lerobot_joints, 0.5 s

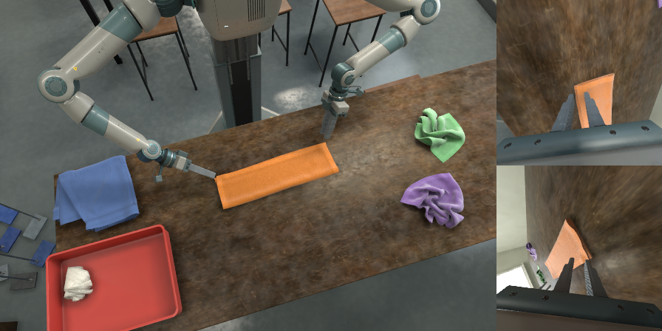R joints 65 68 -113 107 -36 12 20, 492 -264 62, 29 71 -64, -59 -40 -70, 26. L joints 51 62 -94 131 -152 55 -7, 454 237 64, 38 -25 -89, 92 3 38, 25. Torso joints 935. Base. Camera 1010 -206 1238, -40 8 -91, 27 96 -4
{"right_j1.pos": 64.6, "right_j2.pos": 67.6, "right_j3.pos": -112.9, "right_j4.pos": 107.0, "right_j5.pos": -35.7, "right_j6.pos": 11.7, "right_j7.pos": 20.1, "right_grip.pos": 20, "left_j1.pos": 51.2, "left_j2.pos": 62.3, "left_j3.pos": -94.1, "left_j4.pos": 130.9, "left_j5.pos": -151.5, "left_j6.pos": 55.5, "left_j7.pos": -6.7, "left_grip.pos": 20, "t1.pos": 935.4, "forward.pos": 0.0, "left.pos": 0.0, "turn_left.pos": 0.0}

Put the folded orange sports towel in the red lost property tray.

{"right_j1.pos": 87.3, "right_j2.pos": 64.0, "right_j3.pos": -136.4, "right_j4.pos": 113.5, "right_j5.pos": -59.0, "right_j6.pos": 6.0, "right_j7.pos": 43.7, "right_grip.pos": 20, "left_j1.pos": 56.1, "left_j2.pos": 63.7, "left_j3.pos": -93.6, "left_j4.pos": 132.8, "left_j5.pos": -142.4, "left_j6.pos": 58.7, "left_j7.pos": -9.7, "left_grip.pos": 20, "t1.pos": 935.6, "forward.pos": 0.1, "left.pos": 0.0, "turn_left.pos": 0.0}
